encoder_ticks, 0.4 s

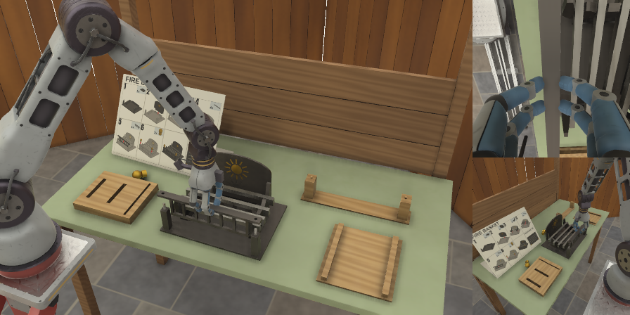R joints 44 33 120 0 27 -43, 559 -324 148, 0 0 -100, 100 -2 0, 15, tips 19 -15 145, 18 16 146, -18 16 146, -18 -15 146. Torso joints 519. Base. Camera -332 -814 1057, 74 33 -59, 38 -92 -4
2546,2418,3414,2052,2361,1562,15,19,-15,145,18,16,146,-18,16,146,-18,-15,146,519,0,0,2048

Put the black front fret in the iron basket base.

2541,2444,3420,2052,2329,1560,0,19,15,128,18,-28,117,-18,-25,117,-18,26,118,519,0,0,2048
